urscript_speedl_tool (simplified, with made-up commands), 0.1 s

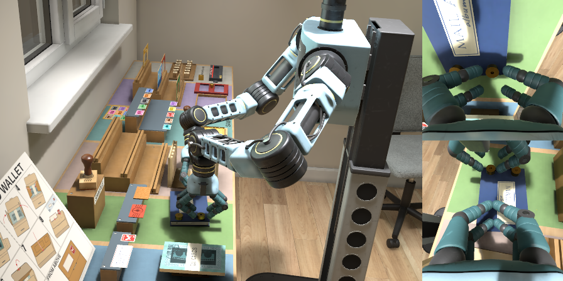R -3 751 1265, 8 71 -70, -99 0 -12, 0, tips 18 -6 130, 19 7 130, -19 8 130, -19 -5 130. L 16 769 1143, 1 100 -6, 100 0 2, 27, tips 19 21 109, 19 -22 109, -19 -22 109, -19 22 109. Base. Camera 795, 2 42 90, 100 -6 0

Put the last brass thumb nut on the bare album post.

right: speedl(in_tool([0.000, 0.000, 0.000, 0.00, 0.00, 0.00]), a=5)
right: rq_move(255)
right: set_thumb([0.000, 0.000, 0.000])
right: set_index([0.000, 0.000, 0.000])
right: set_middle([0.000, 0.000, 0.000])
right: set_ring([0.000, 0.000, 0.000])
left: speedl(in_tool([-0.014, 0.029, -0.008, -0.19, -0.16, -2.12]), a=5)
left: rq_move(194)
left: set_thumb([0.000, 0.000, 0.000])
left: set_index([0.000, 0.000, 0.000])
left: set_middle([0.000, 0.000, 0.000])
left: set_ring([0.000, 0.000, 0.000])
set_base([0.000, 0.000, 0.00])
